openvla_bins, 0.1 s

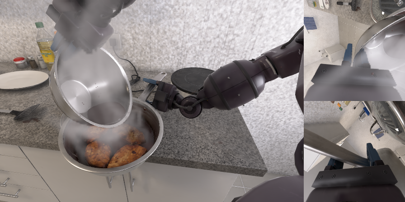R -26 -38 574, -89 -32 32, -31 95 8, 62. L -181 -110 336, -71 46 54, 67 69 29, 15. Camera 1341, 0 -82 -58

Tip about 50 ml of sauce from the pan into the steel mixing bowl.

128 128 128 128 128 128 142 124 129 130 127 131 123 0
